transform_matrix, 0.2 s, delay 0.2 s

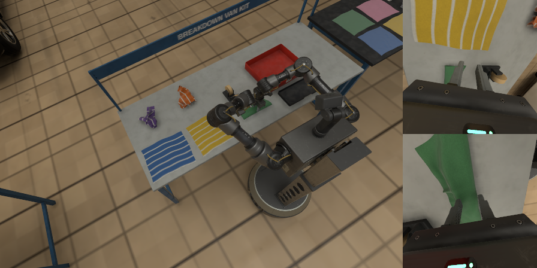R 499 14 47, 1 0 -100, -100 -1 -1, 37. L 514 207 146, 37 1 -93, 93 1 37, 28. Base. Camera -134 696 1407, 43 -15 -89, -48 -87 -9
right matrix: 0.015 -1.000 0.005 0.499 -1.000 -0.015 -0.002 0.014 0.002 -0.005 -1.000 0.047; gripper: 0.037
left matrix: -0.009 0.927 0.375 0.514 1.000 0.007 0.006 0.207 0.003 0.375 -0.927 0.146; gripper: 0.028
base: 0.000 0.000 0.000

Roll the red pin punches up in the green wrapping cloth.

right matrix: 0.015 -1.000 0.005 0.500 -1.000 -0.015 -0.002 0.014 0.002 -0.005 -1.000 0.046; gripper: 0.031
